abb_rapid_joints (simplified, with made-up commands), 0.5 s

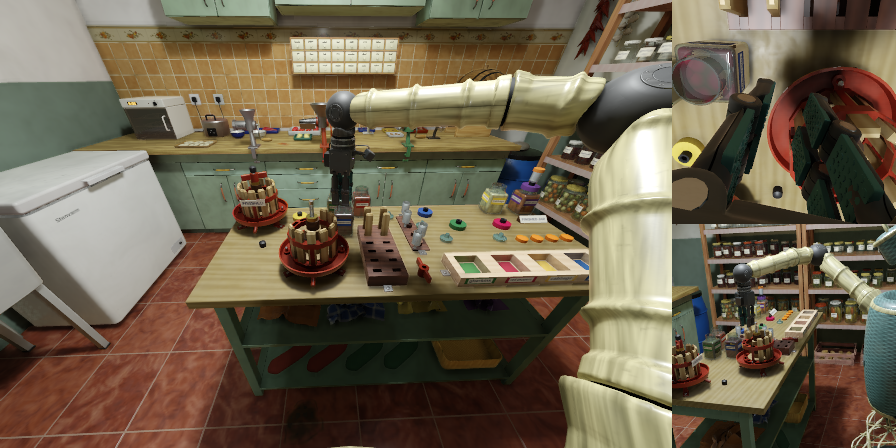R joints 131 34 62 97 -58 -85 -14, 735 -127 190, 0 0 -100, -92 40 0, 27. Torso joints 400. Base. Head -9 33. Camera 138 -15 488, 83 -13 -54, -16 -99 0
MoveAbsJ [131.0,34.4,61.9,97.0,-57.6,-84.6,-13.8], v10, fine, tool0;
g_MoveTo 27.0;
Set_torso [399.7];
Set_base [0.0,0.0,0.0];
Set_head [-9.0,33.0];

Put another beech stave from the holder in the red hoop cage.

MoveAbsJ [128.2,42.0,60.4,100.7,-63.5,-83.8,-32.6], v200, fine, tool0;
